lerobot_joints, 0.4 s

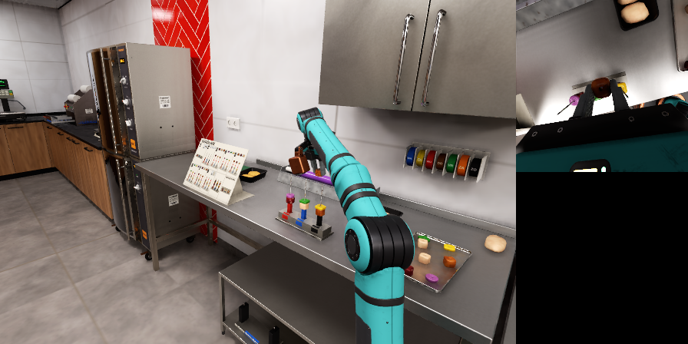R joints -65 10 64 -17 95 -125, 417 607 254, 34 3 -94, 11 -99 1, 29. Base. Camera -396 -180 602, 52 80 -31, 84 -55 1
{"j1.pos": -65.0, "j2.pos": 9.7, "j3.pos": 63.8, "j4.pos": -17.4, "j5.pos": 95.4, "j6.pos": -124.9, "grip.pos": 27, "forward.pos": 0.0, "left.pos": 0.0, "turn_left.pos": 0.0}

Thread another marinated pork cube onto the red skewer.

{"j1.pos": -72.2, "j2.pos": 18.3, "j3.pos": 51.5, "j4.pos": -18.2, "j5.pos": 99.9, "j6.pos": -121.7, "grip.pos": 22, "forward.pos": 0.0, "left.pos": -0.1, "turn_left.pos": 0.0}
